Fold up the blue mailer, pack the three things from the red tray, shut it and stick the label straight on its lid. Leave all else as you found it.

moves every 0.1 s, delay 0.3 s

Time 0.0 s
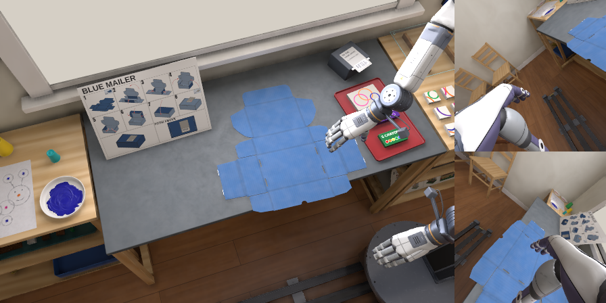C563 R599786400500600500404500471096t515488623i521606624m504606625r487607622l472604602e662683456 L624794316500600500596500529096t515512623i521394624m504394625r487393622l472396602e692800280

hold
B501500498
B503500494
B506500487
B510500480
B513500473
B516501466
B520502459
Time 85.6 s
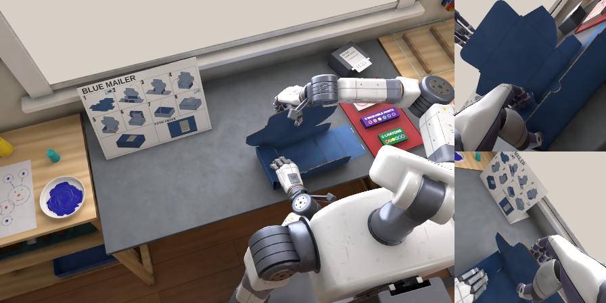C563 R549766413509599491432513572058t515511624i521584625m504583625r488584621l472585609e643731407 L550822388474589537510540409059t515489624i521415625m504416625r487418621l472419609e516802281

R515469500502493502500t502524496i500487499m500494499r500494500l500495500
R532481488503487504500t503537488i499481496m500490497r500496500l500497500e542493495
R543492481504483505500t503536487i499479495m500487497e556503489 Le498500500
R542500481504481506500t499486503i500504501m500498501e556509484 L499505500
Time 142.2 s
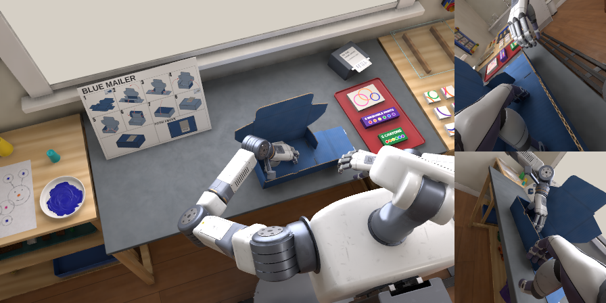C563 R609825390479597508409477535041t514519625i521576625m504575625r488576622l473578609e710749351 L550834402502600502406502467096t515510623i521394624m504393625r487393622l472397603e479782330

R496500534500494500500e489500523 Lm500508501
R490500537500491500500r499500500
R486500535500488500500r499501500 Lm500508502
R480499529500486500500
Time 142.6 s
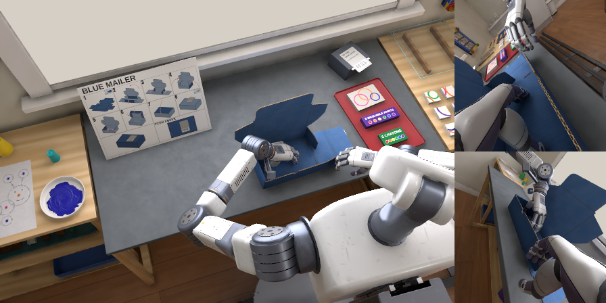C563 R608825395479597508408477533041t514519625i521576625m504575625r488575622l473578609e708749355 L550834402502600502406502467096t515510623i521394624m504393625r487393622l472397603e479782330

R475499523499485499500m500501500
R473499517499485498500
R473500511500485498500m500502500
R474501504500485499500 Lm500508502
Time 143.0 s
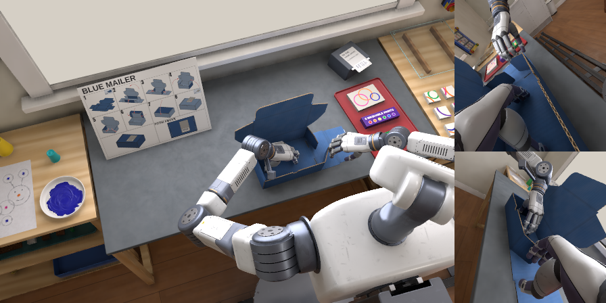C563 R603825409478597505404477519041t514519625i521576625m504574625r487576622l473578609e701753365 L550834402502600502405502467096t515510622i521394624m504393625r487393622l472397603e479782330

R475500499500485499500m500501500
R477500495500486498500
R480500492501488497500
R484501488500490497500 Lm501509502
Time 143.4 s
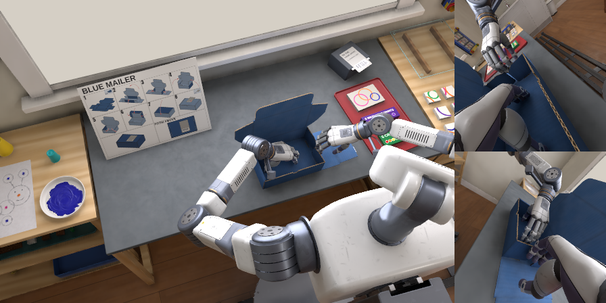C563 R592825413479598500402479498041t514519625i521575625m504576625r487576622l473578609e691760374 L550834402502600502405502467096t515510622i521394624m504393625r487393622l472397603e479782330

R487500487500492497500
R490500487500493498500m500499500
R493500489501494498500
R497499497500496499500
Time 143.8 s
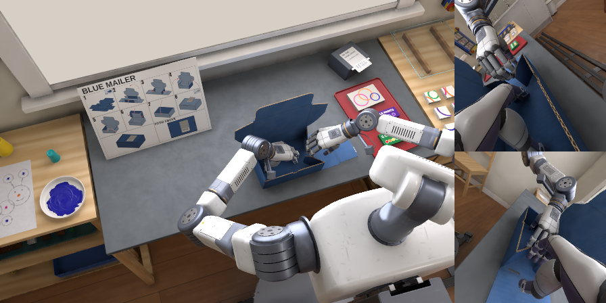C563 R584824409483598497403482481041t514519625i521575625m504576625r487576622l473578609e683762379 L550834402502600502405502468096t515510622i521394624m504393625r487393622l472397603e479782330

R501498511499499501500e498497504 Lt501498501
R507497521499501503500 L497505498
R516495525i499501500 L497495498m500509503
R523494522 L503483500499500500500
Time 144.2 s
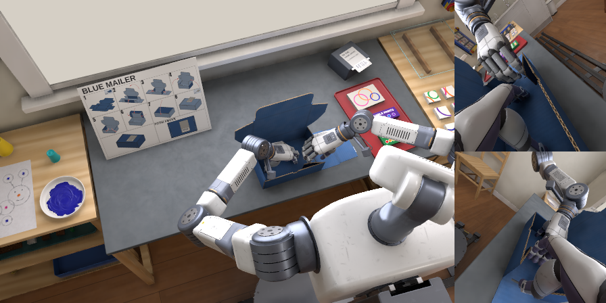C563 R581824405486599496405485472041t514519625i521575625m504575625r487576622l473578609e681763381 L550834402502600502405502467096t515510622i521394624m504393625r487393622l472397603e479782330

R526493517500501501500i499500500 L516471505501500496500t499502500
R529493513499501502500i501499500 L530467510503501491500t499503500m500495499
R535493514499501503500 L541472515504500487500t499503500m500492498
R539493516499502504500 L548482517505500485500t500502500
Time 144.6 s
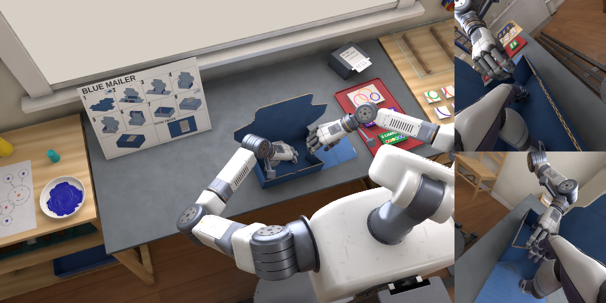C563 R587822414483598495405482473041t514519625i520576625m504575625r487576622l473578609e682761381 L550831402502600501405502467096t516508623i521394624m504401628r487393622l472397603e478781330

R541492517499502504500e518489490 L551491518504500486500t500501500
R538492516499501503500 L545504516503500490500m500498499
R531494513499501502500 L532521512502500495500
R521497509499501502500 L518532506
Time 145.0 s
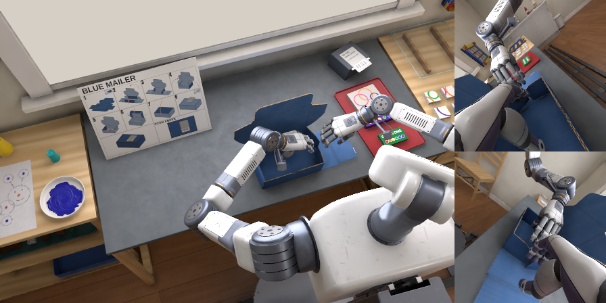C563 R600819420479598495406478475041t514519625i521575625m504575625r487576622l473578609e689758377 L566820408518598506407519468096t515512623i521394624m504395626r487393622l472397603e485783335

L507531502
R502499501 L502522500
L500511500
hold
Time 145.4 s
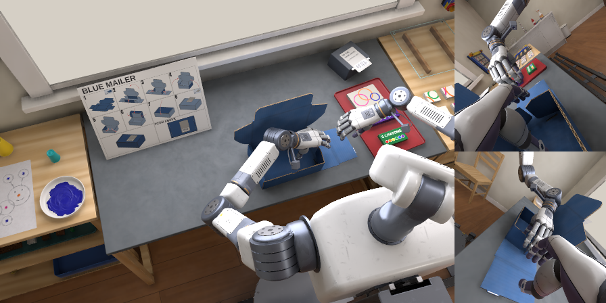C563 R613816425475597494406474477041t514519625i521575625m504575625r487576622l473578609e693755374 L580826413527596508409528469096t515512623i521394624m504393625r487393622l472397603e497787338

L498508499
L498508499t500498501
hold
hold
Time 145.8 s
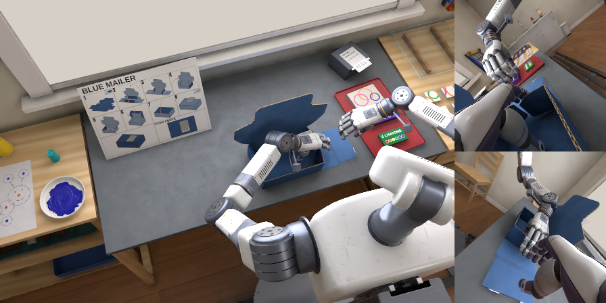C563 R613816425475597494406474477041t514519625i521575625m504575625r487576622l473578609e693755374 L581830413526596509409527469096t515514623i521394624m504393625r487393622l472397603e498788338

R499500501 Lt500498501
hold
hold
hold
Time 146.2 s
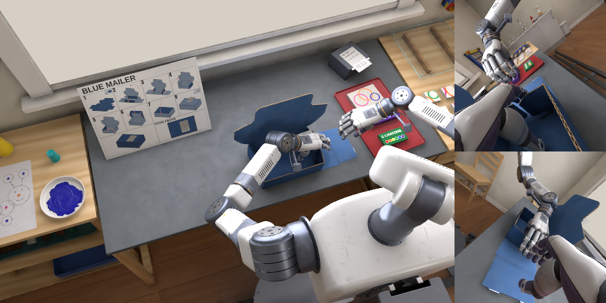C563 R613816425475597494406474477041t514519625i521575625m504575625r487576622l473578609e693755374 L581830413525596508409526469096t515513623i521394624m504393625r487393622l472397603e498788338

hold
Rt500497500i499504501m500497499r500499500
Rt501488501i498514502m500484489r501490497l501495499 Lt500497501
Rt501478500i496522500m501472472r502470479l503478492
Rt501474498i495525497m502475461r502466459l507462473
Rt500480497i496518496m502485465r502476454l505468458 Lt499497501
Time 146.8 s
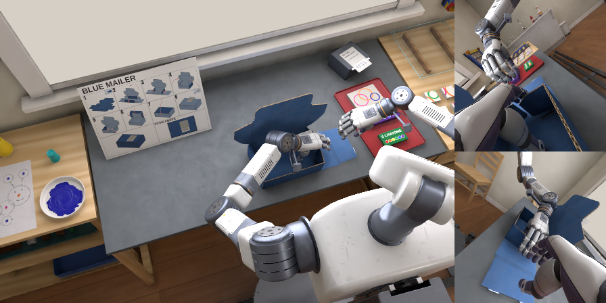C563 R613816425475597494406474477041t514518625i521576626m504574625r487576622l473578609e693755374 L581830413525597508409526469096t515513623i521394624m504393625r487393622l472397603e498788339

Rm501495477r500493466l503484460
Ri499503499l501497479
Rm500500495r500500495
Rt500499500r501500498l501500498
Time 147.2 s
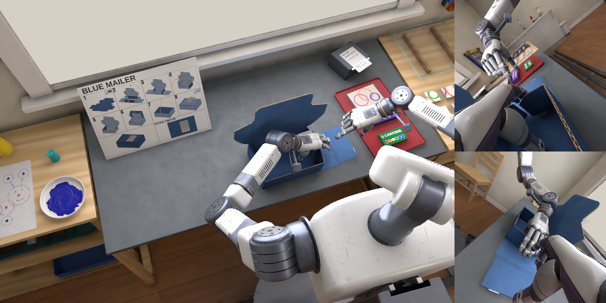C563 R613816425475597494406474477066t515492624i516603624m506545586r489540583l479541584e693755374 L581830413525597508409526469096t515513623i521394624m504393625r487393622l472397603e498788339

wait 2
Rl500500499 Li500503501m500503500r500503500l500502501
Li500509502m500516501r500510502l500514506
Rl500501499 Li501517504m499517501r499517503l496513506
Li503517503m498513502r497518502l496515506
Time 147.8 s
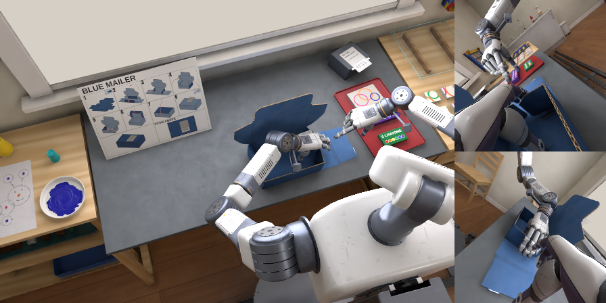C563 R613816425475597494406474477072t515487623i515606623m506544575r490540567l479538561e693755374 L581830413525597508409526469096t515512623i521394624m504393625r487393622l472397603e498788339

Li502515502m498509503r497518501l498516504
Li501515501m499509503r499517500l499516503
Li499513500m500511501r501515500l500516502
Li499513500m501513500r501514499l501516500
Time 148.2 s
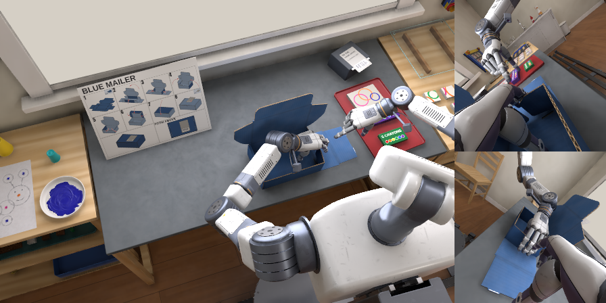C563 R613816425475597494406474477072t515488623i515606623m506544575r490540566l479539560e693755374 L581830413525597508409526469088t515513623i522409627m503409626r486409625l470413610e498788339

Li499513499m501513499r502513499l499511500
Li499512499m501512499r502513498
Li499512498m501512498r502512498
Li499511498m501512498r501509498
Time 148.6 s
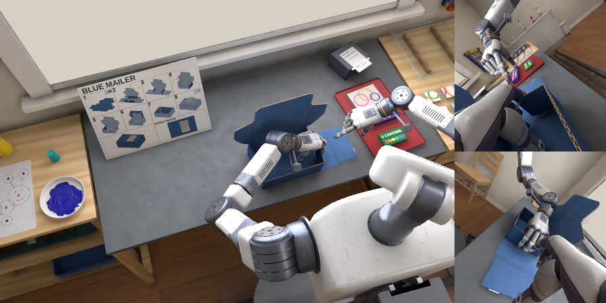C563 R613816425475597494406474477072t515488623i515606623m506544575r490540566l479539560e693755374 L581830413525597508409526469074t515513623i522426628m503422629r485428624l469432613e498788339

Lm500512497l500501500
Ll501504499
R500504502500499500500t500514502i500485502 Lm500505499l501506499
R503515505500497499500t500517500i500481498 Ll501506499
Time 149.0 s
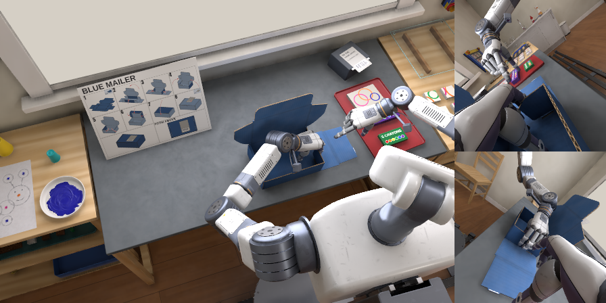C563 R613816425475597494406474477072t515488623i515606623m506544575r490540566l479539560e693755374 L581830413525597508409526469059t515513623i521441626m504437627r487443622l468438613e498788339

R505527508500495499500t500516498i500484496 Ll501504499
R505535510500494499500t500510492i500486484 Ll501504499
R504537508500494499500t501512485i501490485 Ll502505499
R501533504t501510485i500497492 Ll502505499
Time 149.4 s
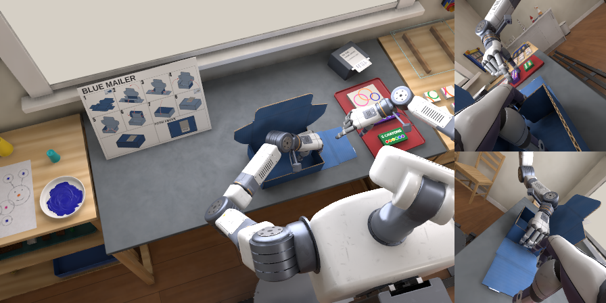C563 R614818425475597494406474476055t515498624i515593625m506544575r490540566l479539560e692756375 L581830413525597508409526469052t515513623i521445626m504445625r488445622l469444612e498788339

R499526501t500505491i500499496e489508503 L498506499501500495500
R498514500t499502498i500498499m500500499r500500499l500500499 L495504498503500489500
R499505501t499498501i500499498 L492501497506500482500
Rt500505499i500496499 L491500496507500479500
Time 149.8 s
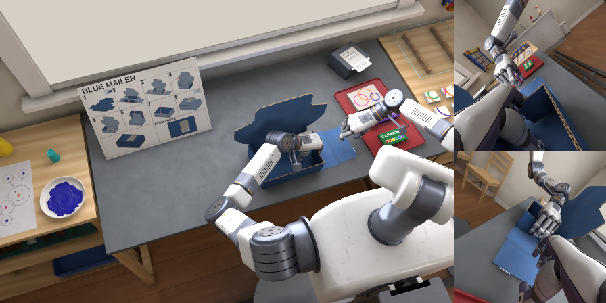C563 R615831428476597492408475469031t516514611i516578609m506544575r490540566l479539560e684763377 L581830413525597508409526469052t515513623i521445626m504446625r488445622l471449611e498788339

Rt501501498i500500499 L491502497507500481500
Rr500500501 L495505498504500487500i500502499
Ri500502500l500500501
Li500502499
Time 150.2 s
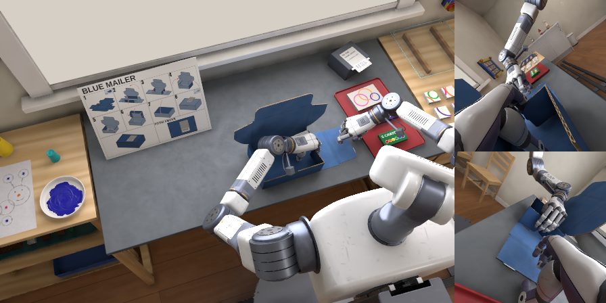C563 R615835428477597492408475469030t515515608i516577608m506544574r490540565l479539559e683763378 L579827412541590514415543471052t515513623i521445626m504446625r488445622l472451610e497790332

L501509500
Li500499501
hold
hold
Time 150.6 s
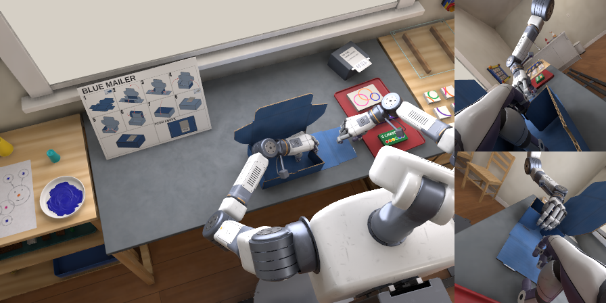C563 R615835428477597492408475469029t516517607i516578607m506544574r490540566l479539560e683763378 L578826412549586516419551472050t515512623i521447625m504446625r488445622l472451610e497792329

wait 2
R500502501
R499506501
R497509500
R493508500
R492504499
R491504498
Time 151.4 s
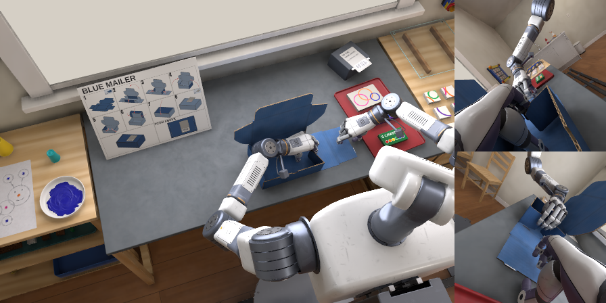C563 R615836428477597492408475469029t516517607i516578607m506544574r490540566l479539560e683764378 L578826412549586516419551472051t515512623i521445626m504446625r488445622l472451610e497792329

R493504498
R494504499
Rt499501500
hold
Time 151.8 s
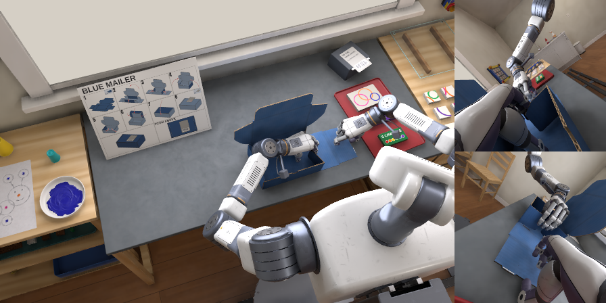C563 R612836427477597493408476469030t516516607i516578607m506544574r490540566l479539560e682765378 L578826412549586516419551472051t515512623i521445626m504446625r488445622l472451610e497792329

hold
R497500499498500504500t499502499
R497496500497500507500t499503499
R497492500496499511500
R497489500496499513500
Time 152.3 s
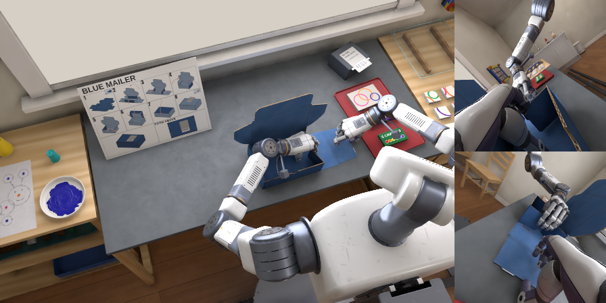C563 R612836427477597493408476469031t516515607i516578607m506544574r490540566l479539560e682764378 L578826412548586516419551472052t515512623i521446626m504446625r488445622l472451610e497792329

R497487500495500516500t499504498
R496487500494500517500
R495488500493499517500t500505498
R494488499493499518500
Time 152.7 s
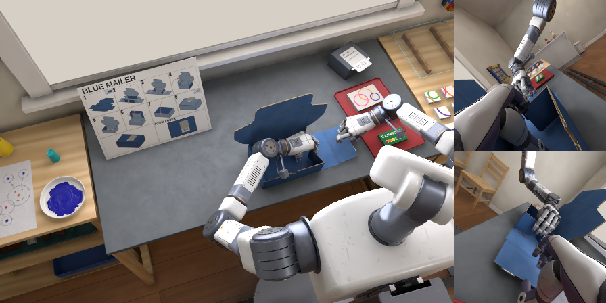C563 R612833427464593489412462470031t516515608i516578607m506544574r490540566l479539560e682766377 L578826412548586516419551472052t515512623i521446626m504446625r488445622l472451610e497792329

R494489499494500518500
R493490499494500517500t499502499
R493491499494499516500
R492492499494499516500t499500500
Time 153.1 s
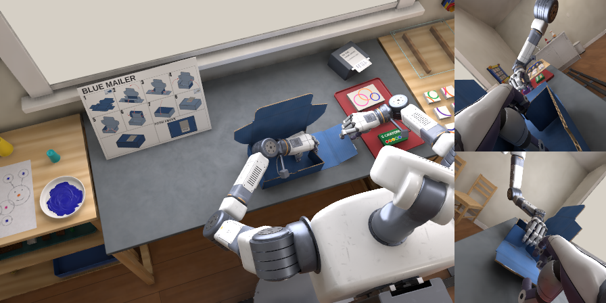C563 R612826427444580482424441475027t516518606i516578607m506544574r490540566l479539560e679769376 L578826412548586516419551472052t515513623i521446626m504446625r488445622l472451610e497792329

R492493499495500514500t500499500
R493495499496500511500t500498501
R492499499t500497501
R491504498
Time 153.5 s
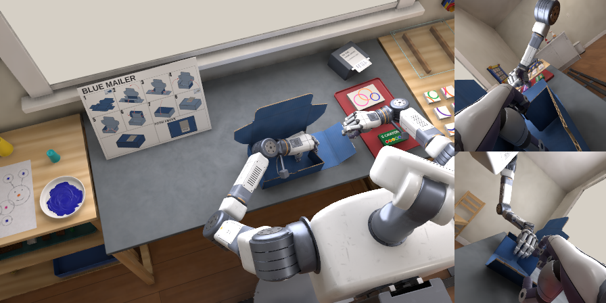C563 R610821426428565476438424479026t516520605i516578607m506544574r490540566l479539560e674773377 L578826412548586516419551472052t515512623i521446626m504446625r488445622l472451610e497792329

R488507497500499499500t500497501
R486508496500499497500t500496501
R483503496500499496500t500494502
R482497495500499496500t500491502
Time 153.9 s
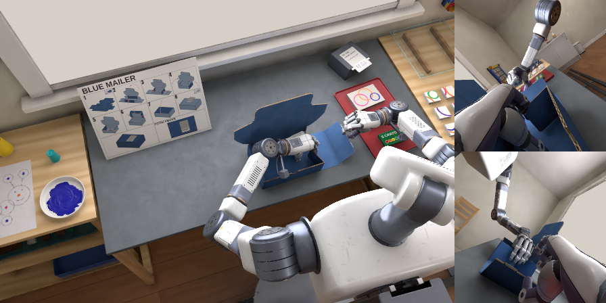C563 R608819426424560476443420481025t516520606i516578607m506544574r490540566l479539560e671775377 L578826412548586516419551472052t515512623i521446626m504446625r488445622l472451610e497792329

R480490494501500496500t500489502
R479484494501500496500t500488502
R478479493501500496500t500490501
R475475493501500497500t500494500
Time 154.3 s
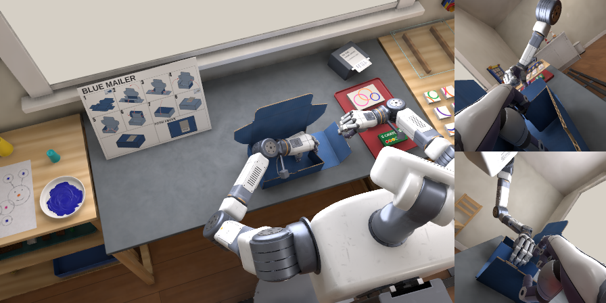C563 R604817424428565476439424479024t516522606i516578607m506544574r490540566l479539560e674774375 L578826412549586516419551472052t515512623i521446626m504446625r488445622l472451610e497792329

R472475492500500498500
R469477491t500503499
R467482491t500505498
R464486490t500505498e494501504
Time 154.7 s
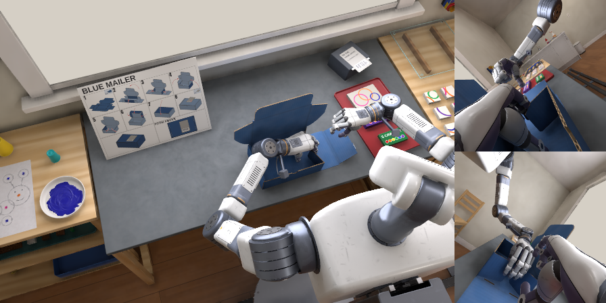C563 R595808421432569477434428478035t516511608i516578607m506544574r490540566l479539560e679772373 L578826412549586516419551472051t515512623i521446626m504446625r488445622l472451610e497792329

R463491489t500503499
R466495490
R486498497
R510497505
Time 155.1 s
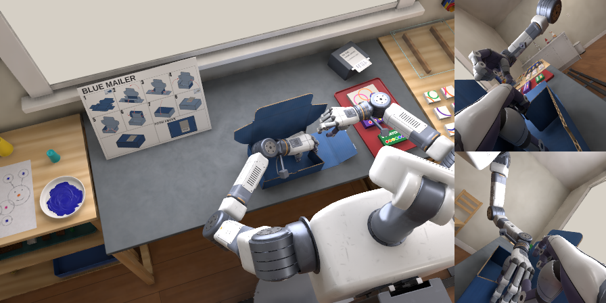C563 R581801416432570477434428478030t516516607i516578607m506544574r490540566l479539560e678772374 L578826412549586516419551472051t515512623i521446626m504446625r488445622l472451610e497792329

R530497512
R540497515e517489497
R545497517e518487498
R544496517e516487499
